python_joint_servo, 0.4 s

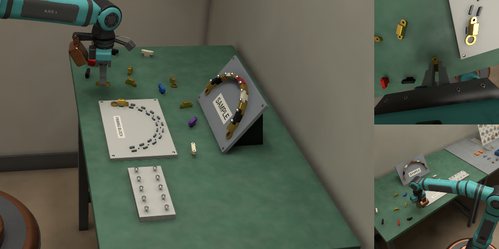R joints -39 -9 115 0 74 -151, 448 313 52, 0 0 -100, 17 -99 0, 10. Camera 738 -1435 1027, 0 84 -54, 99 6 9
arm.servo_j([-0.677, -0.150, 2.000, 0.005, 1.289, -2.636])
arm.gripper.move(0.010)

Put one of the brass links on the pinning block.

arm.servo_j([-0.509, -0.097, 1.907, -0.001, 1.332, -2.443])
arm.gripper.move(0.000)
